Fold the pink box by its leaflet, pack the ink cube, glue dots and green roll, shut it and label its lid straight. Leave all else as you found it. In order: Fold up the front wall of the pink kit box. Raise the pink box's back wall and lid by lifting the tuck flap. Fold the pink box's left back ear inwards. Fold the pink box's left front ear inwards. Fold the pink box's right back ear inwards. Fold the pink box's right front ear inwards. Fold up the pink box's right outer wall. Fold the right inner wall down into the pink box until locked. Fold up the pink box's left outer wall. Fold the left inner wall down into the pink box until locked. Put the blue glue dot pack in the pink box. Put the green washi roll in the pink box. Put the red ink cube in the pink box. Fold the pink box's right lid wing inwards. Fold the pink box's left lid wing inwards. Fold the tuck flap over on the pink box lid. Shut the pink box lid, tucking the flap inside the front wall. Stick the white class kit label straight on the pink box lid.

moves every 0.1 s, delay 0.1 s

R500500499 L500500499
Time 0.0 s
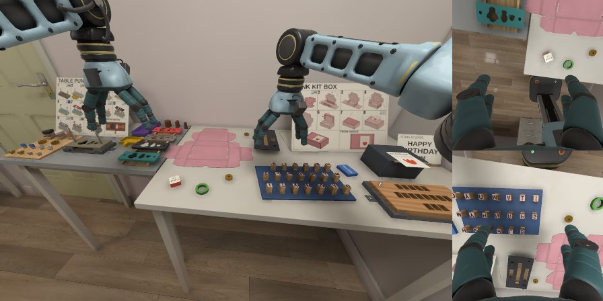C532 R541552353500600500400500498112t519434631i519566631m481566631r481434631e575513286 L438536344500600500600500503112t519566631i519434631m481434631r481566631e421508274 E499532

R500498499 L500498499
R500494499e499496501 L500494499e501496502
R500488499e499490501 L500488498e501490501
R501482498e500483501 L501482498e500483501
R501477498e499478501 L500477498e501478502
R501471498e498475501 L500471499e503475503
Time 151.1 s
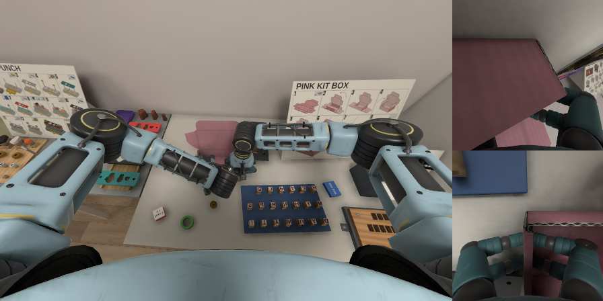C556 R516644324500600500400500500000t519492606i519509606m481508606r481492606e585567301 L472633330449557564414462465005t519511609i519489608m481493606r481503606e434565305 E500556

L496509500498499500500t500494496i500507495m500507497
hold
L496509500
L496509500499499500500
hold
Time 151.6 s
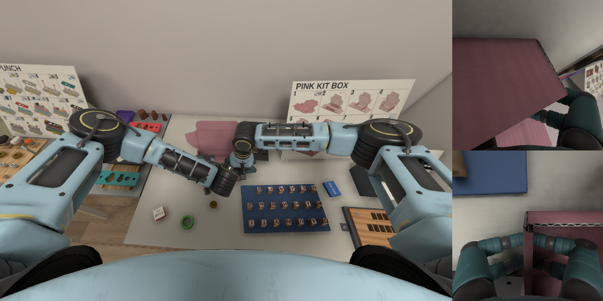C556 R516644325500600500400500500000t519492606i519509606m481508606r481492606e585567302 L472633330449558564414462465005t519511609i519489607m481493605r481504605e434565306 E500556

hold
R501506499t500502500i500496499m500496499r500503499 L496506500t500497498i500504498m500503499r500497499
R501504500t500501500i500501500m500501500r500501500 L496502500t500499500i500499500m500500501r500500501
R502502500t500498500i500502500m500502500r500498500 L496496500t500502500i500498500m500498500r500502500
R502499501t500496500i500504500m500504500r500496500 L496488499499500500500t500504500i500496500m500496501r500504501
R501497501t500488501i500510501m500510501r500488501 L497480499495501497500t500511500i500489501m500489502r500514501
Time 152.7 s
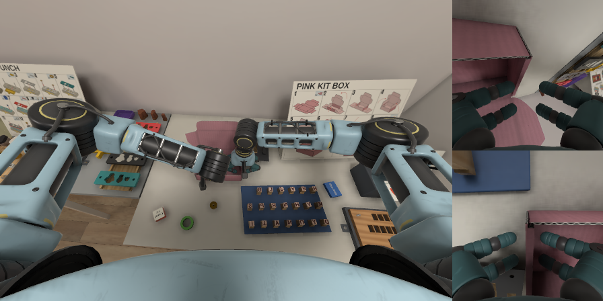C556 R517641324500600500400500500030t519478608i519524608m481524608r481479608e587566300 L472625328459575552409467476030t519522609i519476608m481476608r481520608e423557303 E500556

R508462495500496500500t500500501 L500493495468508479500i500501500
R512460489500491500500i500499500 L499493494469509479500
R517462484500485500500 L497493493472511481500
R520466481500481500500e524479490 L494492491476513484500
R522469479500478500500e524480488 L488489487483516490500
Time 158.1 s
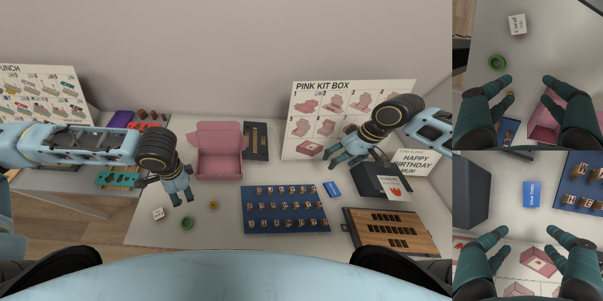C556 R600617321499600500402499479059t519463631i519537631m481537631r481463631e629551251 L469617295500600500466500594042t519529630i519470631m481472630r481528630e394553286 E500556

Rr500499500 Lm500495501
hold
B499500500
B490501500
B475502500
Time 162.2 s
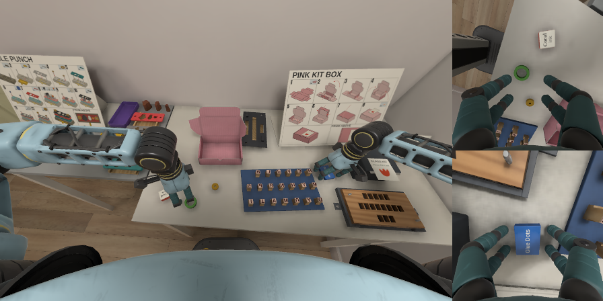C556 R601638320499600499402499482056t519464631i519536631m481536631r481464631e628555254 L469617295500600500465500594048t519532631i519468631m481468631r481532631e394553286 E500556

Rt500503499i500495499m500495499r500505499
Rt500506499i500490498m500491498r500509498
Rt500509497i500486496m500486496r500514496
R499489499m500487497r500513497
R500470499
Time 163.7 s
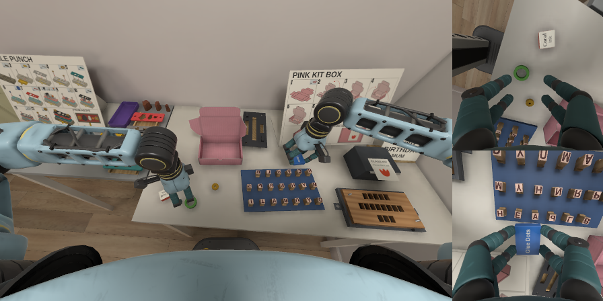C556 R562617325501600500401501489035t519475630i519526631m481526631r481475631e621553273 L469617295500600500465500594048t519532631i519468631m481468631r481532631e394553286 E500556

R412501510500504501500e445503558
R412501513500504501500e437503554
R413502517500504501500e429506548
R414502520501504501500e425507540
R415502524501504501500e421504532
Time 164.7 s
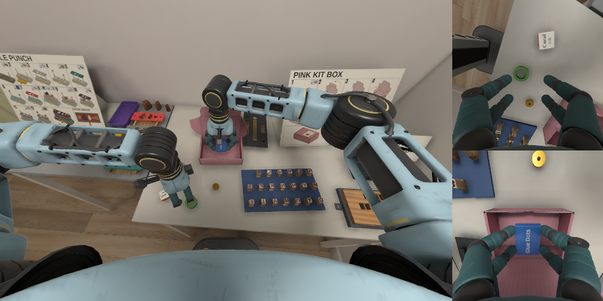C556 R497618339501600499400501499035t519475630i519526631m481526631r481475631e567556307 L469617294500600500465500594048t519532631i519468631m481468631r481532631e395552286 E500556

hold
R501500499501500501500
hold
hold
R501509504
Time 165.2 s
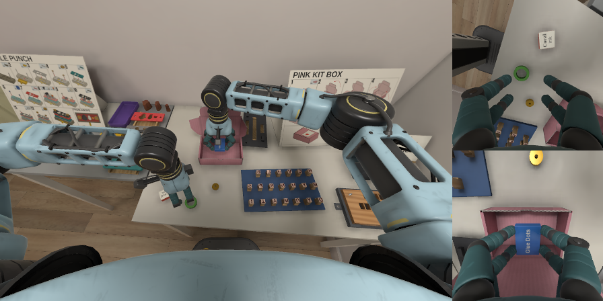C556 R497618339500600500400500499035t519475630i519526631m481526631r481475631e566556307 L469617294500600500465500594048t519532631i519468631m481468631r481532631e394552286 E500556

R501519508
R501529508
R500532505
R501532502
R501530501
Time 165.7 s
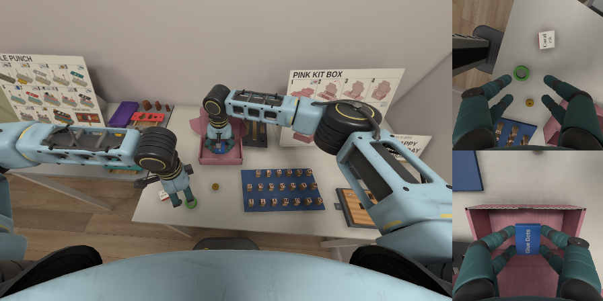C556 R497628342500600499400500499035t519475630i519526631m481526631r481475631e564560306 L469617294500600500465500594048t519532631i519468631m481468631r481532631e394552286 E500556

R501524500
R501518499
R501510499
hold
hold
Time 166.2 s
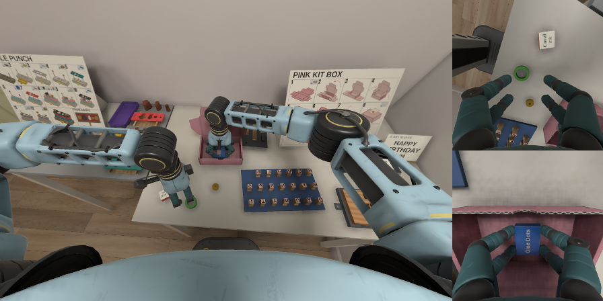C556 R497637342500600500400500499035t519475630i519526631m481526631r481475631e562565305 L469617294500600500465500594048t519532631i519468631m481468631r481532631e394552286 E500556

hold
hold
hold
R502499499
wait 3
Rt500505499i500490498m500490498r500509498 L502500499
Rt500502499i500497499m500497499r500503499 L503502498
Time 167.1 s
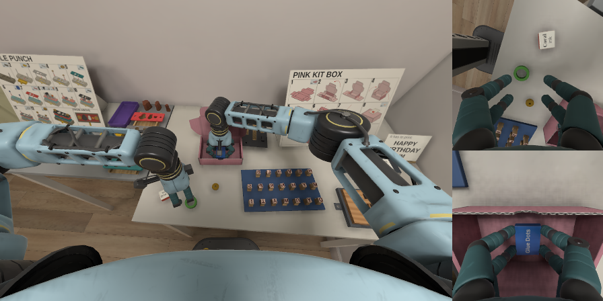C556 R497637342500600500400500499035t519475630i519526631m481526631r481475631e562566305 L469617294500600500465500594048t519532631i519468631m481468631r481532631e394552286 E500556

Rt500499500i500501500m500501500r500499500 L504509496
R501497499t500497500i500503500m500503500r500497500 L505516493
R501486499t500495500i500505500m500505500r500495500e501491502 L505522492
R501472498e504484503 L505524491
R501459496 L504523493
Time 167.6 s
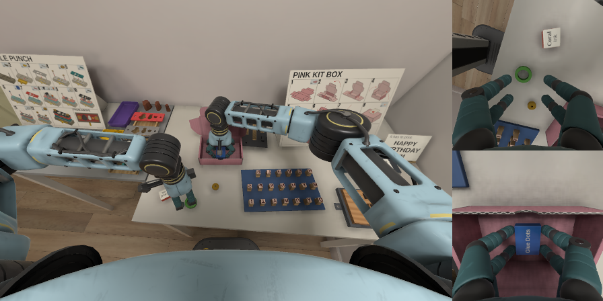C556 R497636342500600500400500499041t519472630i519529631m481528631r481472631e563565306 L470622293500600500465500594048t519532631i519468631m481468631r481532631e396555287 E500556

R503453491500498500500t500498500 L503521494
R515456477500487500500 L502518496
R529463465500475500500m500501500 L501517497
R546472462499465500500 L501516498
R557479467499460500500e561487485 L501515498
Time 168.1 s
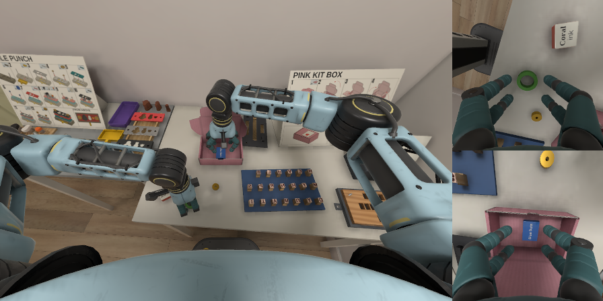C556 R501619336499600501401500487047t519468630i519532631m481531631r481469631e572557306 L472631291500600500465500594048t519532631i519468631m481468631r481532631e398560288 E500556

R565485477499458499500e560488480 L501515500
R569488485499458499500 L501514500
R572490491499458499500r500499500 L500510499
R574491494499457499500 L500505499
R575491495499457499500
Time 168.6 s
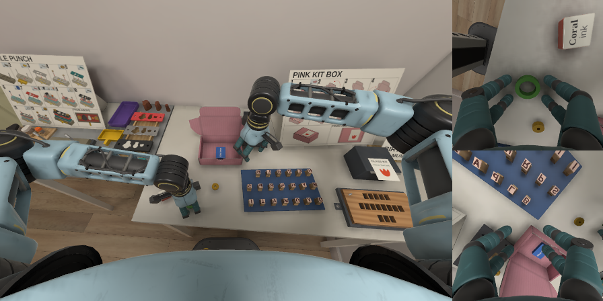C556 R527611327499600500425500434047t519468630i519532631m481532631r481469631e598552297 L471637291500600500466500594048t519532631i519468631m481468631r481532631e398562288 E500556

R572492495500459499500
R551494496500471499500
R527497497
R508499499
hold
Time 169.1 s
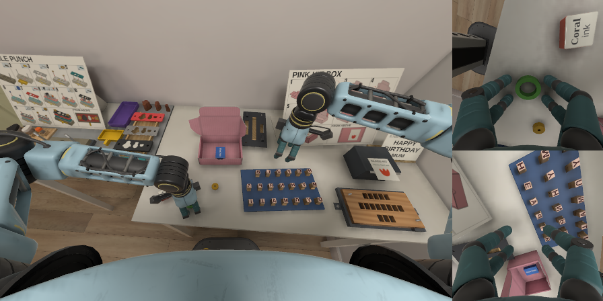C556 R551608326499600500466500406047t519468630i519532631m481532631r481468631e614551282 L471638291500600500465500594048t519532631i519468631m481468631r481532631e397563288 E500556

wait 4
R499500499
hold
hold
hold
Lt500495500i500506500m500506500r500495500
Lt500488500i500512500m500512500r500488500
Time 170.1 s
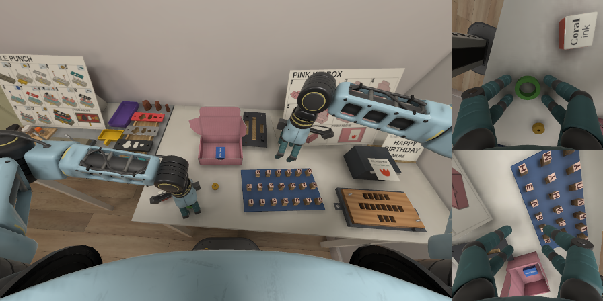C556 R552608326500600500467500406047t519468630i519532631m481532631r481468631e615551282 L471638291500600500465500594048t519532631i519468631m481467631r481532631e398563288 E500556

Lm500512500
Lt500489500i500512500m500512500r500489500
Lt500499500i500503500m500504499r500497500
Lt500495499i500508498m500509497r500492498
Lt500493498i500512496m500513496r500488496
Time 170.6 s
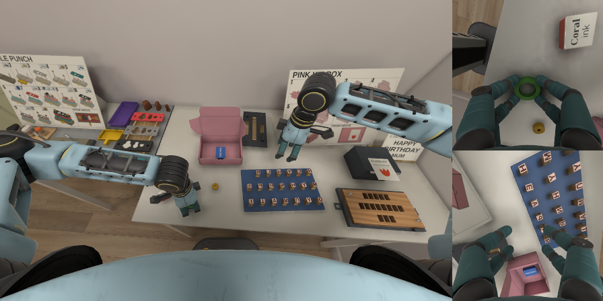C556 R552608326500600500467500406047t519468630i519532631m481532631r481468631e615551282 L471638291500600500465500594022t519519631i519481631m481480631r481519631e398563288 E500556

Lt500493498i500511497m500511497r500490497
L500497499t500496499i500507498m500506498r500494498
L500481499
L501462500i500507497r500494498
L504448505500501500500m500506498r500493498
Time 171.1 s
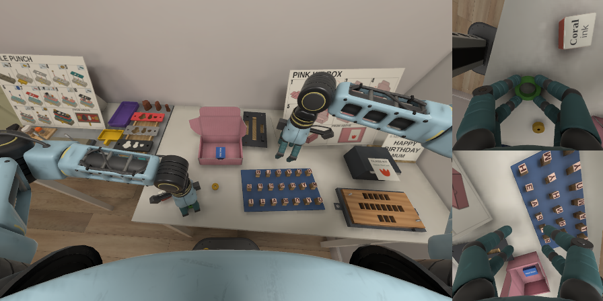C556 R552608326500600500467500406047t519468630i519532631m481532631r481468631e615551282 L471636291500600500465500594019t519518630i519483630m481483630r481517630e397562288 E500556

L510445512500502500500t500495498i500509497m500507498r500492497e506472509
L523458530500506500500t500494498i500510497m500508498r500491497
L537475548500510500500t500493498m500509497r500490497
L548491561500513500500i500511496
L552498566500514500500
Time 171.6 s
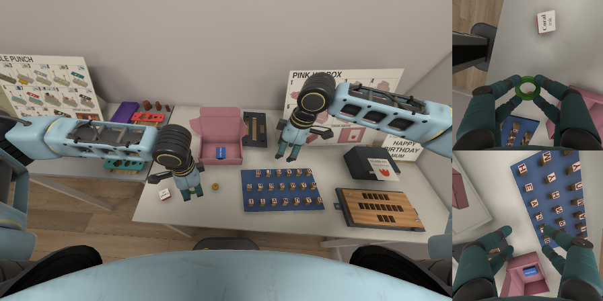C556 R552609326500600500467500406047t519468630i519532631m481532631r481468631e615551283 L478618300500600500471500596018t519517630i519483630m481484630r481517630e402553294 E500556

L552502568500514500500
L552502568501514499500
L552503568501514499500
L549503564502513499500e568503513
L535502545502509499500e550501507
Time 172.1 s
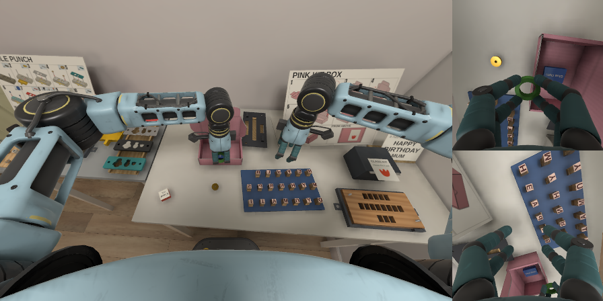C556 R552609326500600500467500406047t519468630i519532631m481532631r481468631e615551282 L499618329499600498491502600018t519517630i519483630m481484630r481516630e428555305 E500556

L518501523502505499500
hold
hold
hold
hold
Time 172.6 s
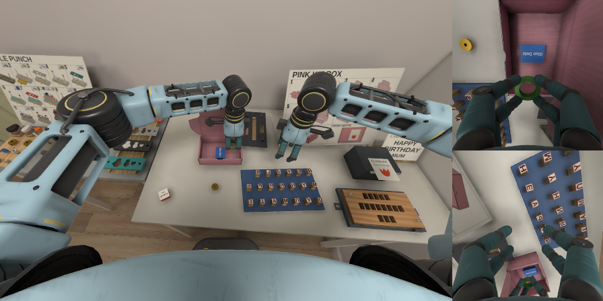C556 R552608326500600500467500406047t519468630i519532631m481532631r481468631e614551282 L508619340500600499499501600018t519517630i519483630m481484630r481516630e440555307 E500556

L500500499501500500500
L500501500
L499509503
L498518507
L498528508
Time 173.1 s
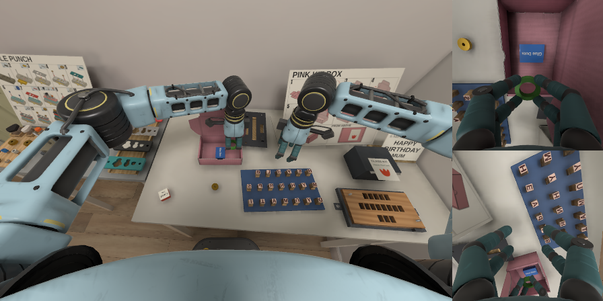C556 R552608326500600500467500406047t519468630i519532631m481532631r481468631e614551282 L509619341500600500499500600018t519517630i519483630m481484630r481516630e440555307 E500556

L499532506
L499533502
L499530501
L499524499
L499518499
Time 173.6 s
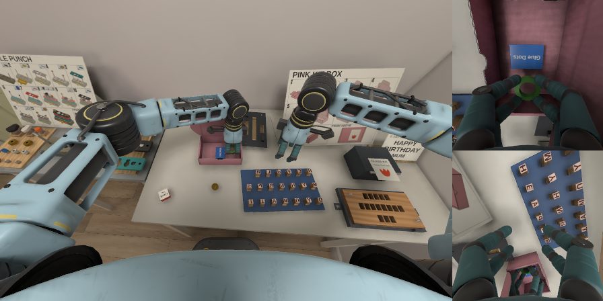C556 R552608326500600500467500406047t519468630i519532631m481532631r481468631e614551282 L508632343500600500499500600018t519517630i519483630m481484630r481516630e443562306 E500556

L499510499
hold
hold
hold
hold
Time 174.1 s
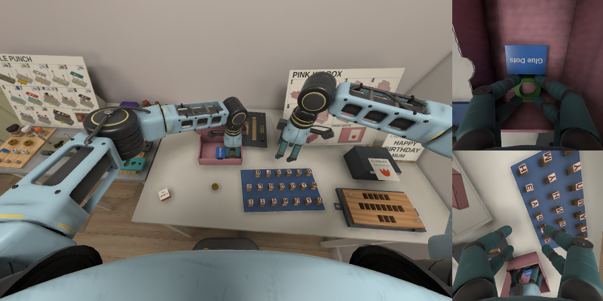C556 R552608326500600500467500406047t519468630i519532631m481532631r481468631e614551282 L508637343500600500499500600018t519517630i519483630m481484630r481516630e444564305 E500556

hold
hold
Lt499494498i501511496m501508497r501491497
Li501511496m501508497r501491497
L499499499i501511496m501508497r501491497
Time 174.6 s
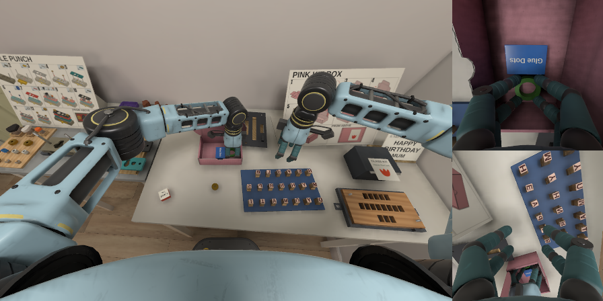C556 R552608326500600500467500406047t519468630i519532631m481532631r481468631e614551282 L508637343500600500499500600018t519517630i519483630m481484630r481516630e444564305 E500556

Li501511496m501508497r501491497
Li501511496m501508497r501491497
Li501511496m501508497r501491497
Lt499495498i501508497m501506498r501493497
Lt500498499i500503499m500502499r500498499
Lt500501500i500499500m500499500r500501500
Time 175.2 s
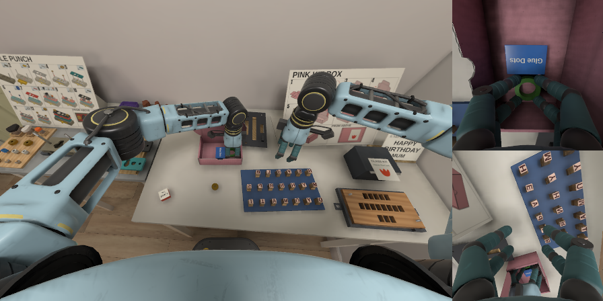C556 R552608326500600500467500406047t519468630i519532631m481532631r481468631e614551282 L508637343500600500499500600018t519517630i519483630m481484630r481516630e444564305 E500556

Lt500503500i500497500m500497500r500503500
Lt500504500i500496500m500496500r500504500
hold
Lt500502500
Lr500502500
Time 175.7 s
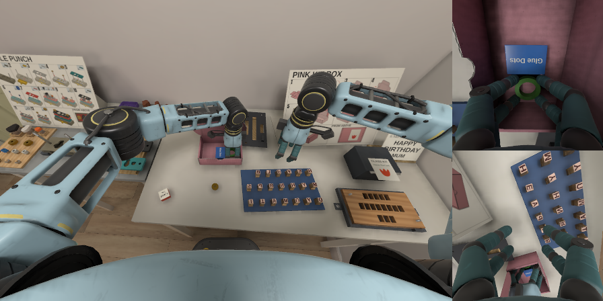C556 R552608326500600500467500406047t519468630i519532631m481532631r481468631e614551282 L508637343500600500499500600027t519522630i519478630m481479630r481521630e444564305 E500556

Li500499500
Lt500501500
L499497499
L499486499i500498500
L499472499e497484503
L499460496i500499500
L496455491500499500500
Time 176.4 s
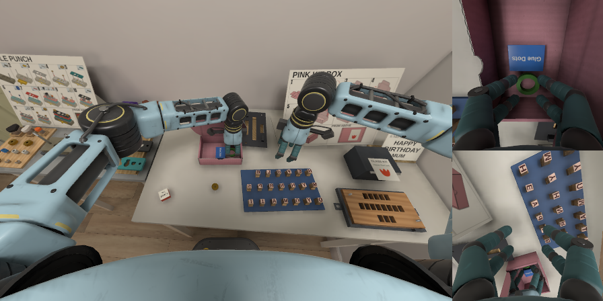C556 R552608326500600500467500406047t519468630i519532631m481532631r481468631e614551282 L508632343500600500499500600030t519523630i519477631m481479630r481522630e443562306 E500556

L479462479499495500500m500498500r500501500
L460473466499491500500t500501501m500498501r500501501
L443485457499488500500i500499501m500498501e433489488
L435491452499486500500t500501501r500501501
L433495450499485501500m500499500r500501500
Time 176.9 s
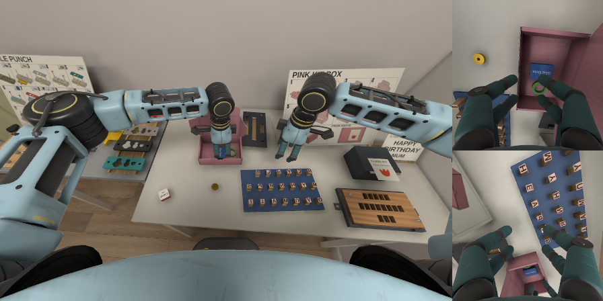C556 R552609326500600500467500406047t519468630i519532631m481532631r481468631e614551282 L495619332500600501489499599031t519524631i519476631m481477631r481523631e427555305 E500556

L433496449499485501500
L433497450499485501500
L432496450499485500500
L432497450498485500500
L434499451498485501500
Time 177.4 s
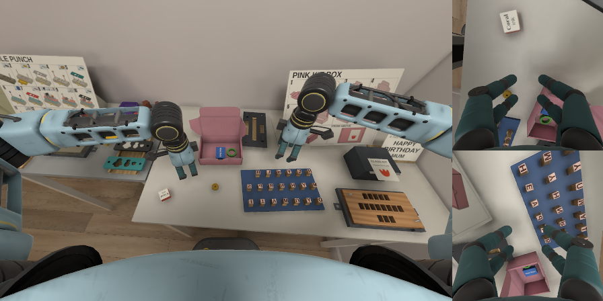C556 R552609326500600500467500406047t519468630i519532631m481532631r481468631e615551282 L467617312501600502467499595032t519524631i519476631m481476631r481524631e398553289 E500556

L445512458498487501500
L458524468499490501500
L476524481
L489514490
L497504496
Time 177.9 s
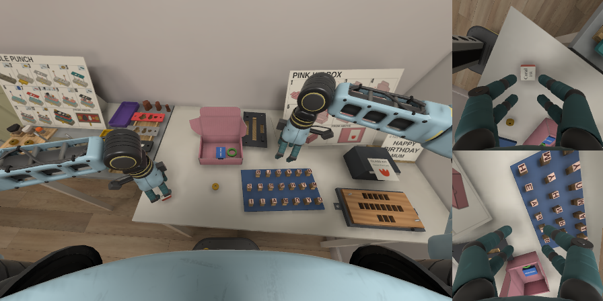C556 R552609326500600500467500406047t519468630i519532631m481532631r481468631e615551283 L449623298501600501454500589032t519524631i519476631m481476631r481524631e381554266 E500556

hold
hold
hold
L498514499t500512500i500489500m500488500r500511500
L496527499t500513500i500488500r500512500
L496533499m500489500e503508504
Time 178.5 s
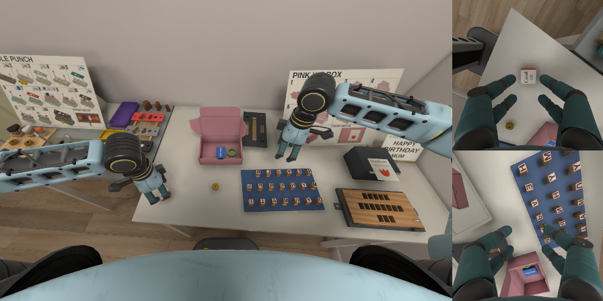C556 R552609326500600500467500406047t519468630i519532631m481532631r481468631e615551282 L448626298500600500453500588042t519529632i519472632m481471631r481528631e380555265 E500556

L497528499500500500500e503505505
L499522499
L500517499
L500511499
hold
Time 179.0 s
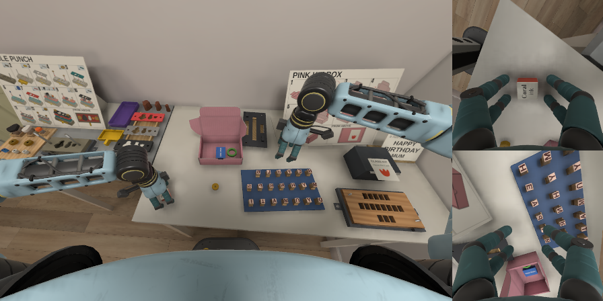C556 R552609326500600500467500406047t519468630i519532631m481532631r481468631e615551282 L447637297500600500453500588056t519537631i519464631m481464631r481536631e381557266 E500556

L500501499
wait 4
L501499500
hold
hold
hold
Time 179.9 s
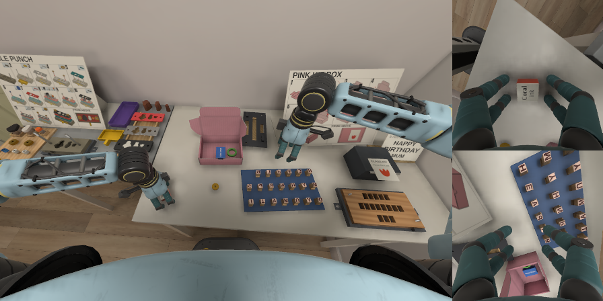C556 R552609326500600500467500406047t519468630i519532631m481532631r481468631e615551282 L447638298500600500453500589056t519537631i519464631m481464631r481536631e381558267 E500556

Lt500494500i500506500m500506500r500494500
L500500499t500488500i500512500m500512500r500488500
Lt500488500i500512500m500512500r500488500
Lt500488500i500512500m500512500r500488500
Lt500496499i500506498m500505499r500495499
Lt500493498i500511497m500510498r500490498
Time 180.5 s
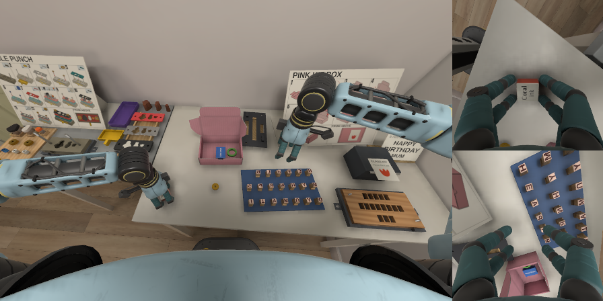C556 R552609326500600500467500406047t519468630i519532631m481532631r481468631e615551282 L447638298500600500453500589033t519524631i519475632m481475631r481524631e381558267 E500556

L500497499t500491497i500515495m500514496r500487496
L500482499i500513496m500513496
L501464500t500494498i500511497m500510497r500489497
L504450503500501500500t500495499i500508498m500508498r500491498
L509447509500503500500t500494498i500510497m500509497r500490497
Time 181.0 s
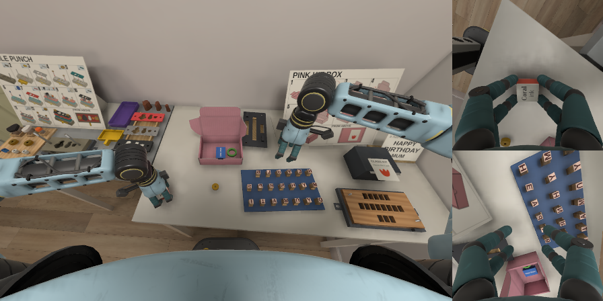C556 R552609326500600500467500406047t519468630i519532631m481532631r481468631e615551282 L447633297500600500453500588028t519522631i519478631m481477631r481523631e381556266 E500556

L523458524500508500500i500511497m500510497r500489497
L537473540499513500500t499492498i500512497m500512497r500487496
L548488553499517500500e542495564
L554497559500519500500e552497564
L555501560501520500500t500493498m500512496
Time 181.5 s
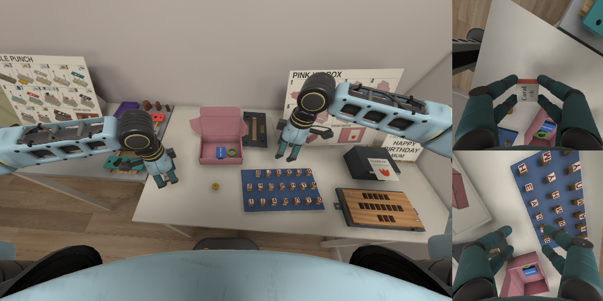C556 R552609326500600500467500406047t519468630i519532631m481532631r481468631e615551283 L457617309500600499465501594028t519522631i519478631m481477631r481522631e388553279 E500556

L556503560501520500500
L555503560501519499500
L552503557501518499500
L537502540502513499500
L520501520
